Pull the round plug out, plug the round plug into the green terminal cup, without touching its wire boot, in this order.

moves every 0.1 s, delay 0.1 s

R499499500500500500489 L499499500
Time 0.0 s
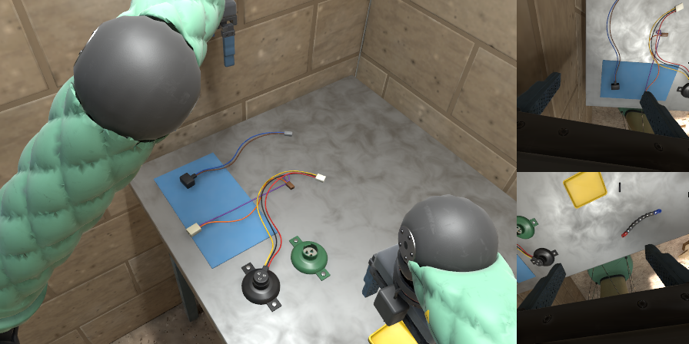C549 R544647309500600500539500408110e549611184 L480640462500600500539500408110e468566338

R496501503500499500500
R492505507500497500480
R486512515500495500500
R479520523500493500490
R473525529500492500500e508507534
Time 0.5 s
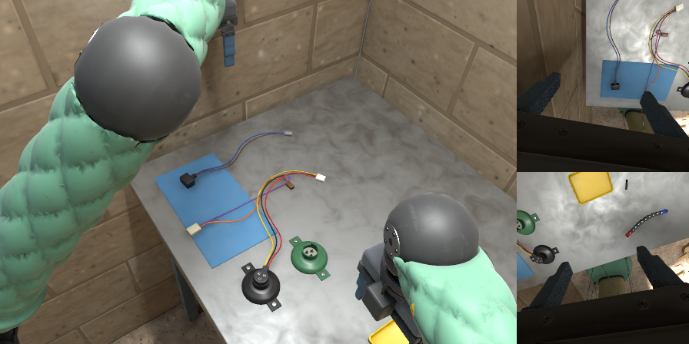C549 R541651313500600500543500410080e550612187 L480640462500600500539500408110e468566338

R470528533500491500489e508507538
R469529533500491500500e508509540
R470529532500491500490e507511541
R470528532501491500500e506512542
R470529533501491500497e505513543
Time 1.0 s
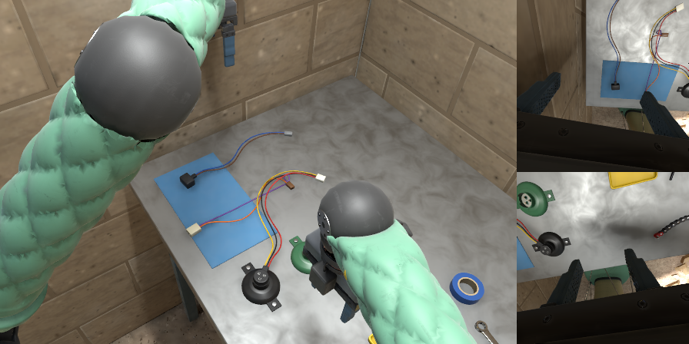C549 R526666330500600499557500418058e553614205 L480640463500600500539500408110e468566338

R470529533501491500500
R470529533500491500500
R471528531500491500500
R470528531501491500500e499515545
R471528531501492500500e498515543
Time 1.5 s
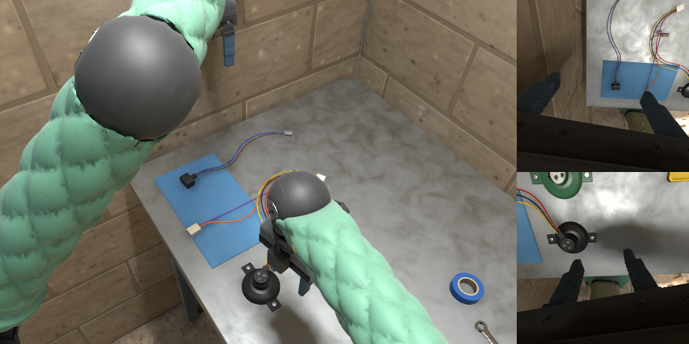C549 R512682348500600499570500428055e555620228 L480640463500600500539500408110e468566338

R472526530501492500500e496516544
R478522524501492500500e497517535
R484515516500494500500
R492507508501496500500
L500497497
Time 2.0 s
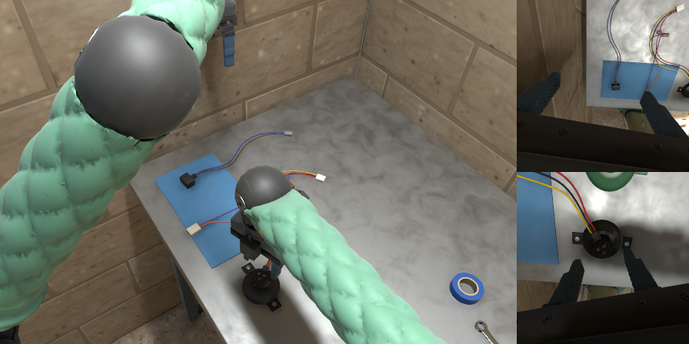C549 R501693361500600499578500437055e553625246 L480640463500600500539500408110e468566338

hold
R499498499
hold
hold
L499498499
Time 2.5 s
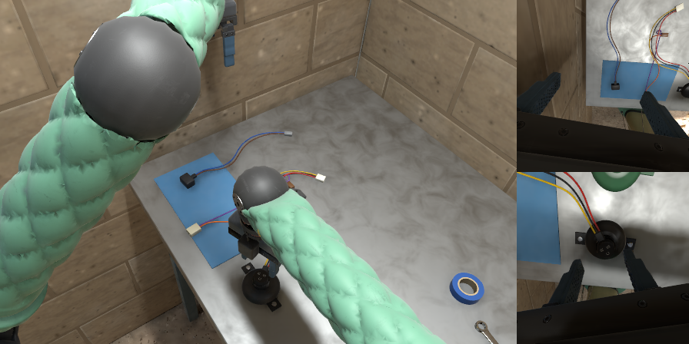C549 R501694361500600500579500439055e553626248 L480640463500600500539500408110e468566337

R499497497
hold
hold
hold
hold
R500502499
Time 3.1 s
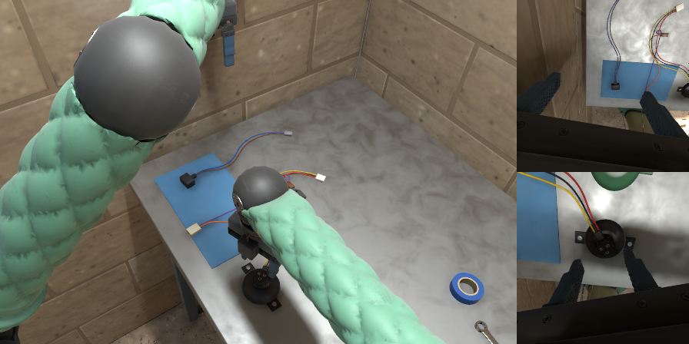C549 R501693361500600500579500438055e553626247 L480640463500600500539500408110e468566337

R500506498
R501513497499501500500
R501517496499501500491
R500519497
R500518498500500500487
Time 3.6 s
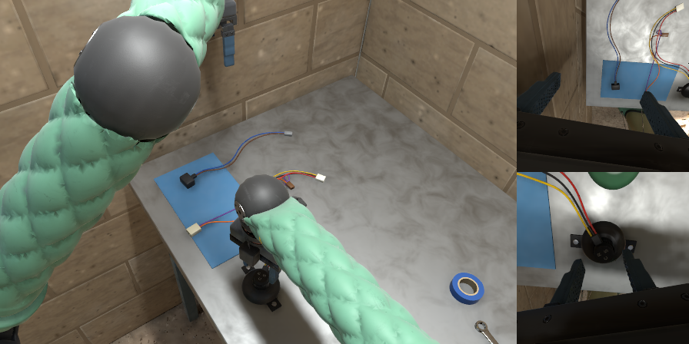C549 R501700360500600499578500438046e554628248 L480640463500600500539500408110e468566337

R500513498
R500509498
R499503499
R499500499
Re500500501
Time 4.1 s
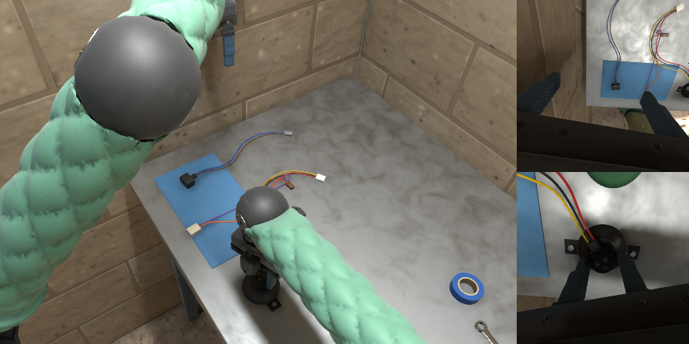C549 R501706360500600499578500438039e555632248 L480640463500600500539500408110e468566337

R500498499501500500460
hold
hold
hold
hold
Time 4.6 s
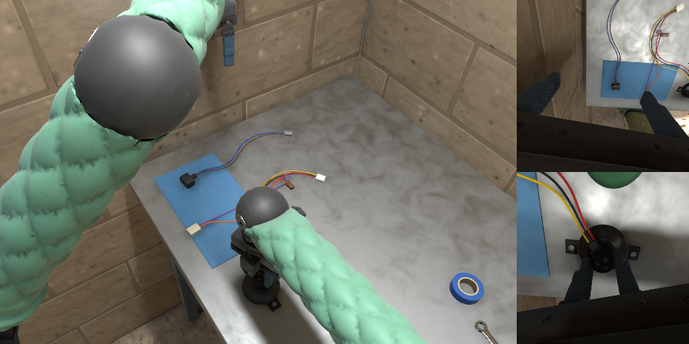C549 R501705360500600500578500438029e555631248 L480640463500600500539500408110e468566337

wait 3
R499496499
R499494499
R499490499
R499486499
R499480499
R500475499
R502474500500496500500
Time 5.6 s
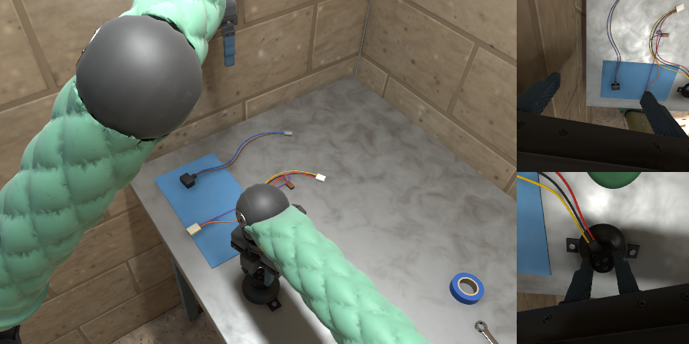C549 R501702360499600500578500438029e555630248 L480640463500600500539500408110e467566337

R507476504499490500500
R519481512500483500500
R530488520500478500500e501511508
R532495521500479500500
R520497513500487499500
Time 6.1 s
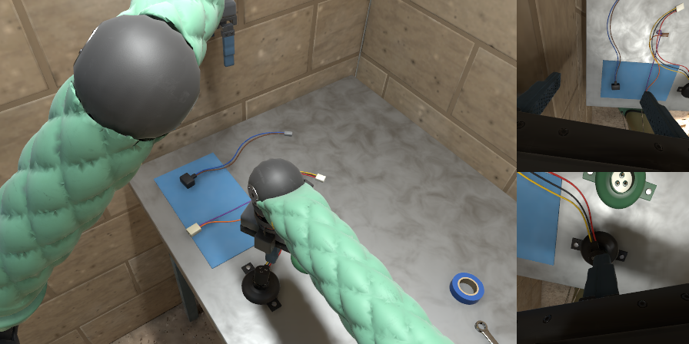C549 R508692365499600499590500456000e554629248 L480640463500600500539500408110e468566338

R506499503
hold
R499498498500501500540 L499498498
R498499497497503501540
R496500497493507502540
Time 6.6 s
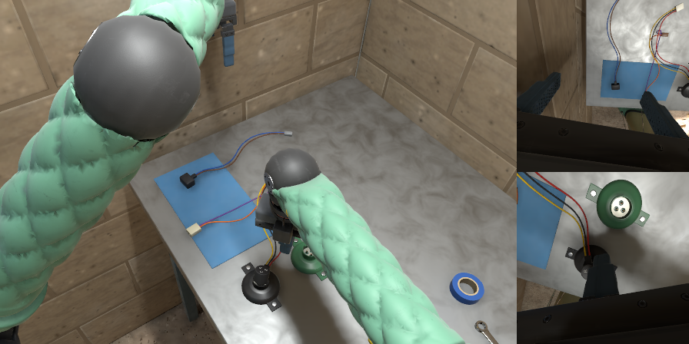C549 R513692368500600499594500466003e554630250 L480640463500600500539500408110e468566337

R492500495488511503525
R488501493484514503500
R485501492482516503500
R482501492483516504500
R483501492486513503500
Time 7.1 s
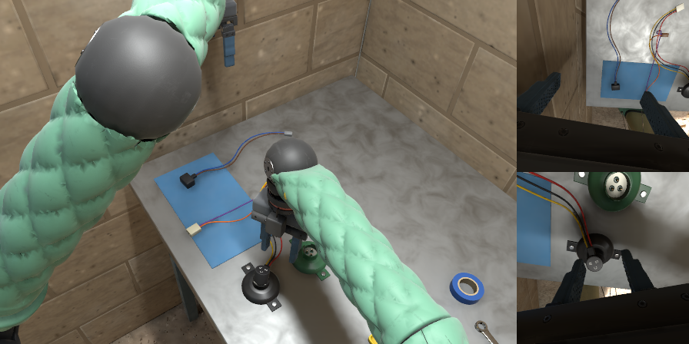C549 R509693366493597478586495449049e551629258 L480640463500600500539500408110e468566337

R487501493490509502500e495503514
R491500495494505501500
R494499497498502501500
hold
hold
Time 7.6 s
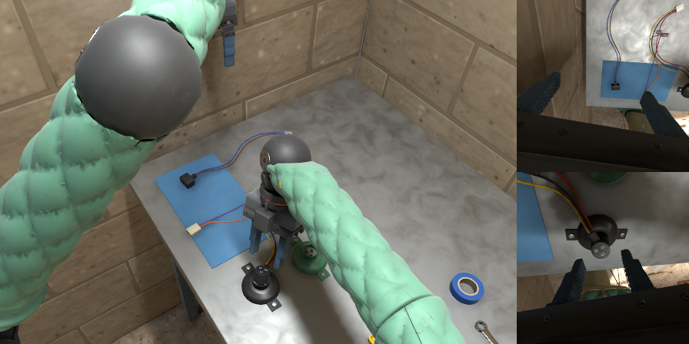C549 R503694364485592465578489438049e549629263 L480640463500600500539500408110e468566337

hold
R498503498
R497507496
R496512494
R496515493
R496515493
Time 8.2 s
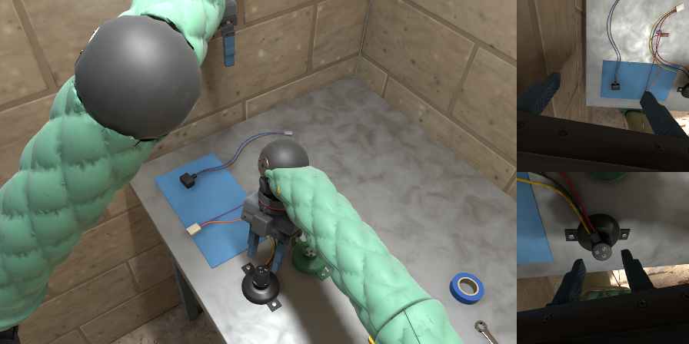C549 R502697363484592465578490438049e549630263 L480640463500600500539500408110e468566337

R497510494
R498504496
hold
hold
R500499499500500500460
R500499499500500500460
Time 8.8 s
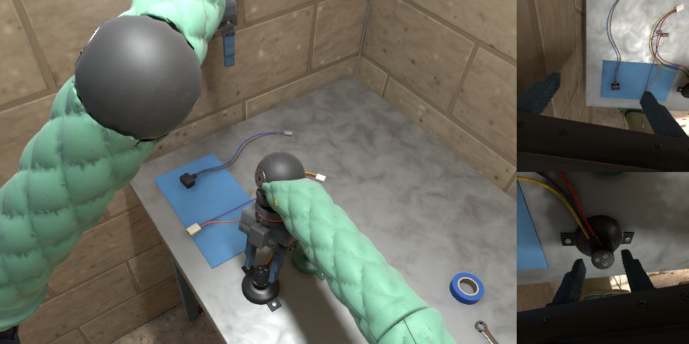C549 R501702361484592465578490438049e551633262 L480640463500600500539500408110e468566337

R499499499500500500460
R499498499501500499470
Re499501502
R499499499500500500500
hold
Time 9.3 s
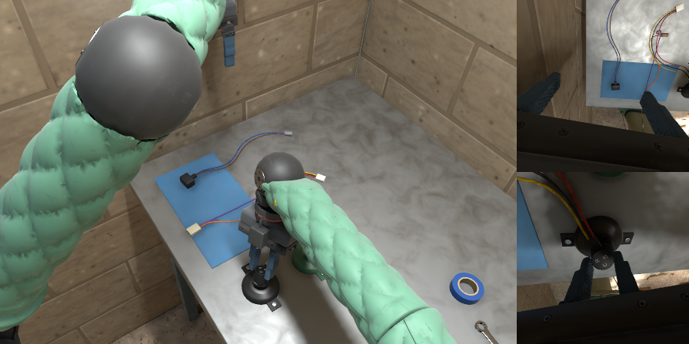C549 R501702361485593465578489438028e550632262 L480640463500600500539500408110e468566337

hold
hold
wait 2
R499494499
R499488499501499500500
R500482499503496500500
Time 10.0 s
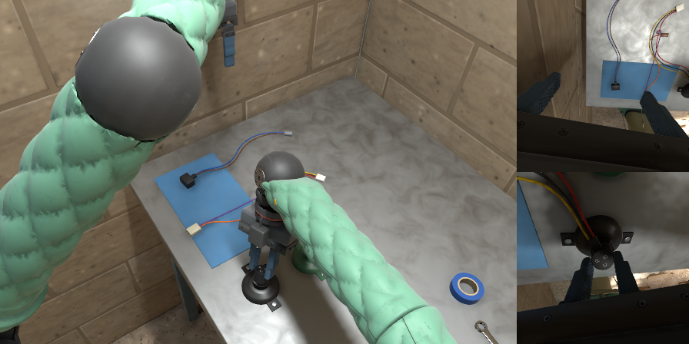C549 R501701361485592465578489438028e550632262 L480640463500600500539500408110e468566337

R503479500505492500500
R510479505507486500500e501497496
R518481510509482500500e502500496
R526489515511481499500e504506496
R532495518512481499500e506513496
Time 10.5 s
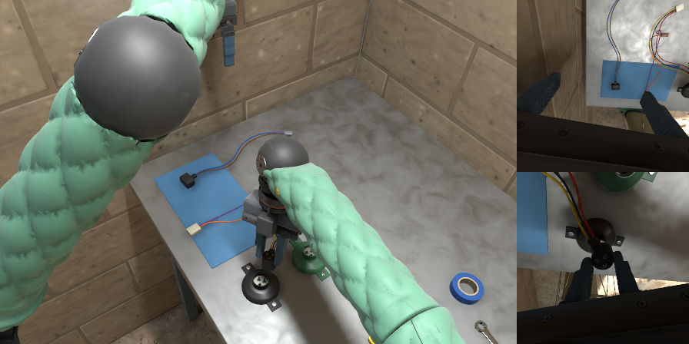C549 R506692364492596473589495455028e550629260 L480640463500600500539500408110e468566337

R534499520511480499500e507517496
R533500520511480500500e507517496
R530500519512480499500
R525499515511481499500
R517499511510484499500
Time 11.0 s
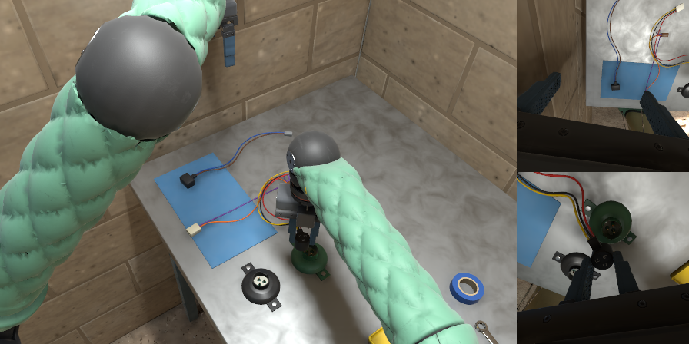C549 R523692374499600491599500488028e553634257 L480640463500600500539500408110e468566337

R511499507507488500500
R505499503504494500500
hold
hold
hold
hold
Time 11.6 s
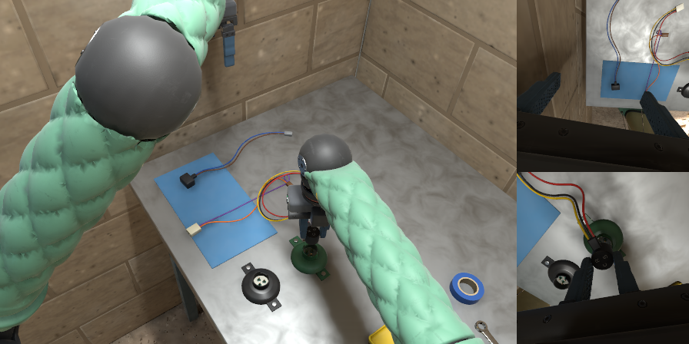C549 R527692377500600500600500502028e555638254 L480640463500600500539500408110e468566337

hold
R500504497500499501500
R500510496499498501500
R500514496499498501500
R499513497500499501500
R499511498500499501500
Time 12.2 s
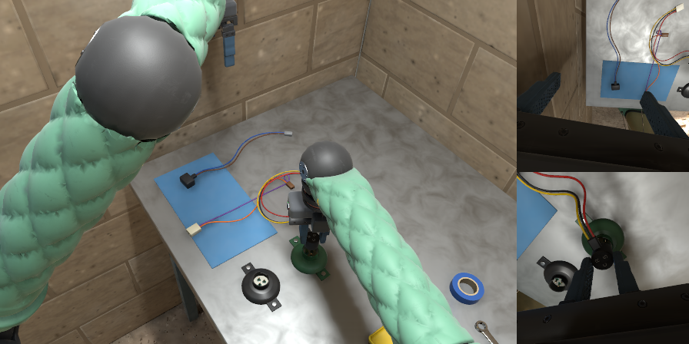C549 R528697376499600499600502504028e556640254 L480640463500600500539500408110e468566337

R499509498
R499507499
R499506499
hold
hold
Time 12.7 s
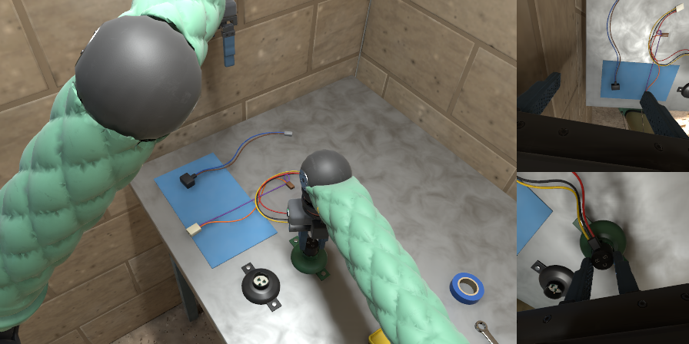C549 R528701376498600498600502505028e557644254 L480640463500600500539500408110e468566337

hold
hold
hold
hold
hold
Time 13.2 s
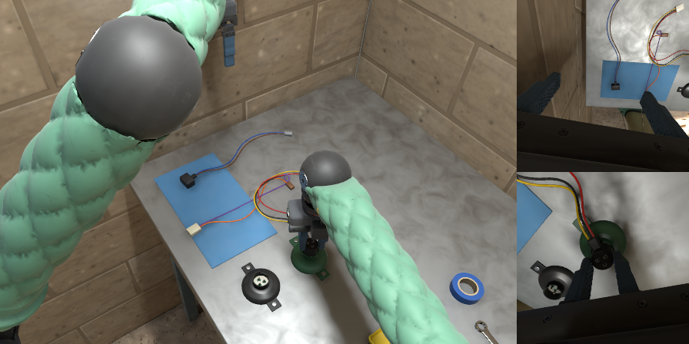C549 R528702376498600498600502505028e557644254 L480640463500600500539500408110e468566337

hold
R500502499
R500506499
R499509498
R499510498e501507501
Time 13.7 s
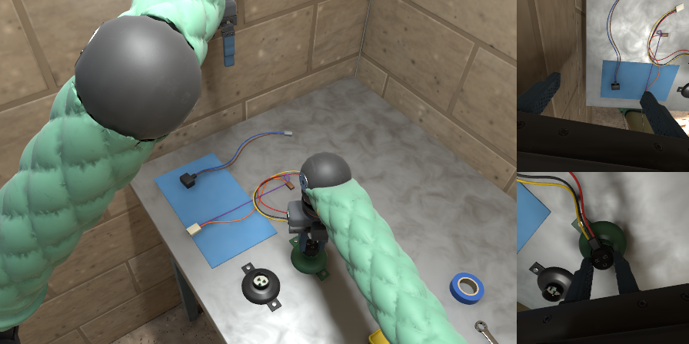C549 R528703376498600498600502505028e557645254 L480640463500600500539500408110e468566337

R499513499
R499515499
R499514499
hold
hold
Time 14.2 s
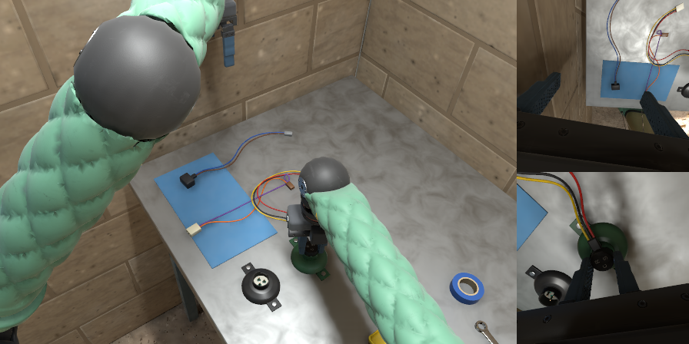C549 R528705376498600499600502505029e557645254 L480640463500600500539500408110e468566338

hold
R499503499
R499497499
R499496499
hold
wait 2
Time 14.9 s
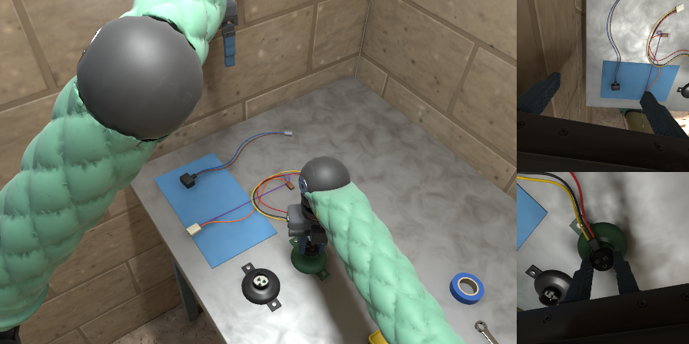C549 R528705376498600498600502505028e557645254 L480640463500600500539500408110e468566338

R499496499500500500521
hold
hold
hold
R500498498501500500510
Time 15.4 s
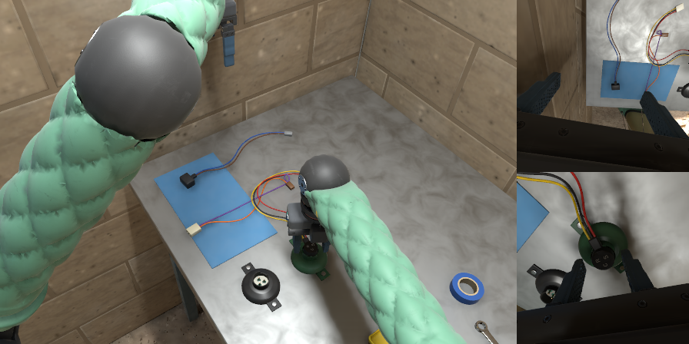C549 R527704376498600498600502505049e557645254 L480640463500600500539500408110e468566337

R500490499
R500478499
R499461499
R499451498
R499450498e494480502
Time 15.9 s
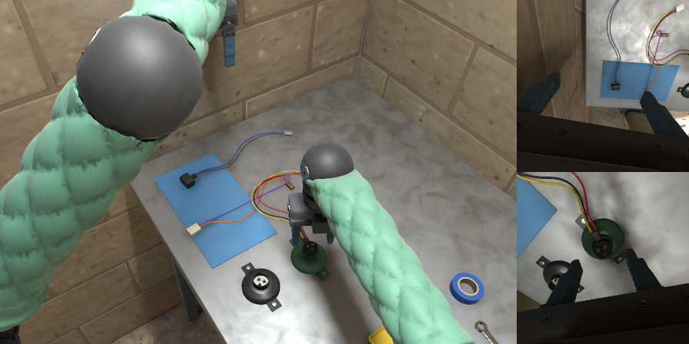C549 R528694376498600499600502505059e556641253 L480640463500600500539500408110e468566337

R499454499e493480503
R500465499
R500477499
R500488499
hold
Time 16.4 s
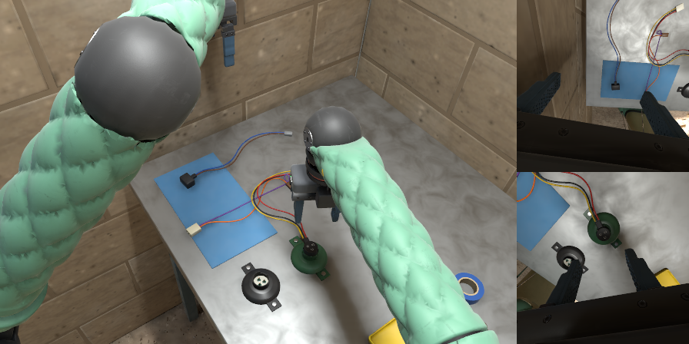C549 R528676376498600499600502505059e553631253 L480640463500600500539500408110e468566337

hold
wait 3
R500498498
hold
hold
hold
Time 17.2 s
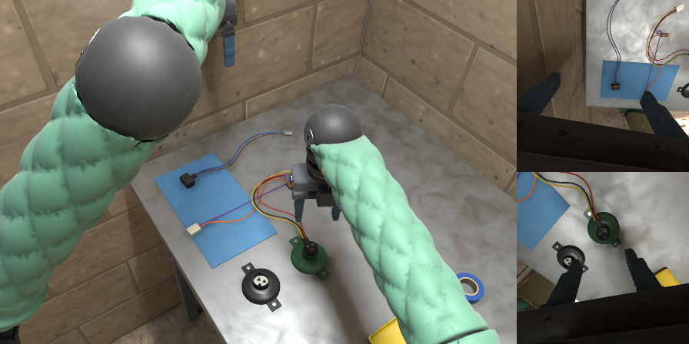C549 R528676376498600499600502505059e553631253 L480640463500600500539500408110e468566337

hold
hold
hold
hold
hold
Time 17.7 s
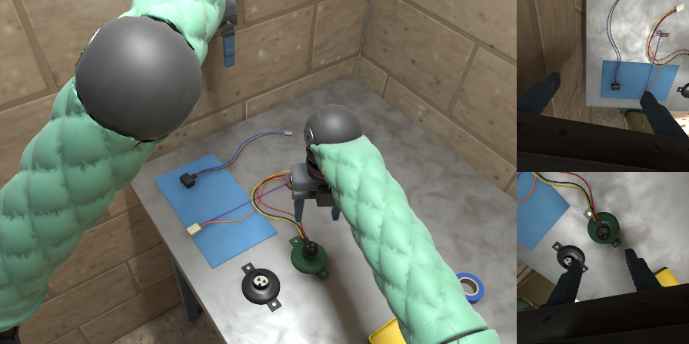C549 R528676376498600499600502505059e553631253 L480640463500600500539500408110e468566337

hold
hold
hold
hold
hold
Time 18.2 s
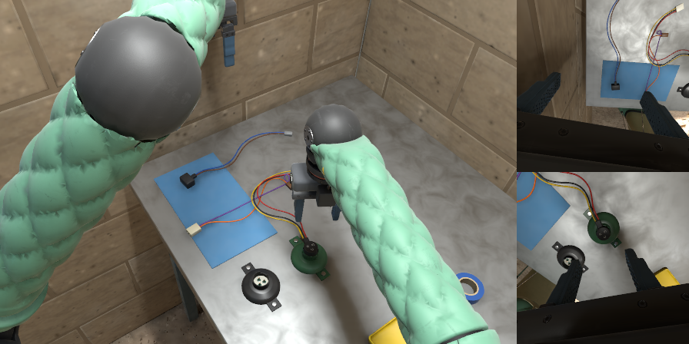C549 R528676376498600499600502505059e553631253 L480640463500600500539500408110e468566337

done
